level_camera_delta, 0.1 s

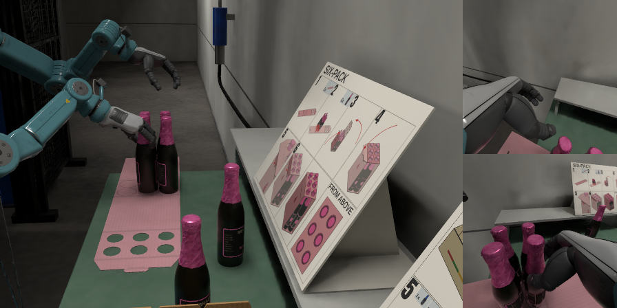R -237 381 1200, 29 78 56, 89 0 -46, 35, tips 14 20 124, 21 69 125, 4 72 125. L -186 248 1334, 49 77 -42, -66 0 -75, 56, tips 15 -11 124, 21 -82 126, 4 -82 126. Base. Camera 540, 0 33 94, 100 -2 0

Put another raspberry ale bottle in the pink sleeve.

R500497500500500500485t503530491i500482495m500490496 L499500500500500500501t500500500i500500500m500500500 B500500500
